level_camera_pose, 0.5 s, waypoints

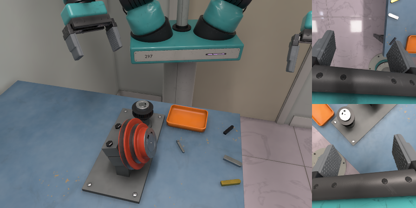R -139 271 514, 34 77 -54, -74 -14 -66, 94. L 323 253 394, -12 86 -50, -92 9 38, 94. Camera 484, 0 66 76, 100 0 0
R465568379534577446426486434094 L581563348488586450408509538094

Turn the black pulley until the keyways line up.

R480578370515574435402504482094
